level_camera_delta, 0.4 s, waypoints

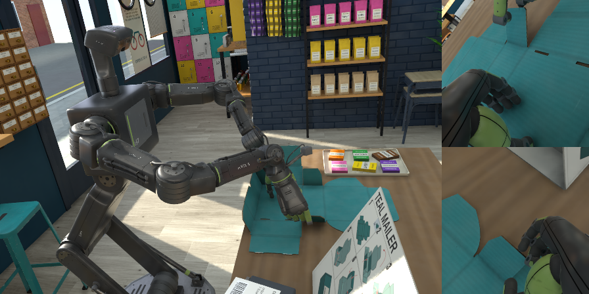R 186 649 918, 35 84 41, 14 39 -91, 24, tips 16 18 106, 18 71 103, 6 44 75, -10 41 66, -21 39 59. L 127 686 1077, 1 100 1, -76 1 65, 48, tips 15 -14 124, 21 -76 125, 4 -78 125, -12 -78 122, -28 -80 109. Base. Camera 1523, -5 40 92, 99 12 0

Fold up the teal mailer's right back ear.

R510498527500512488502t500498500i499503505m500500500r500500500l500500501 L498516502499500500484t507490500i501498501m500501500r500501500l500500500 B500500501
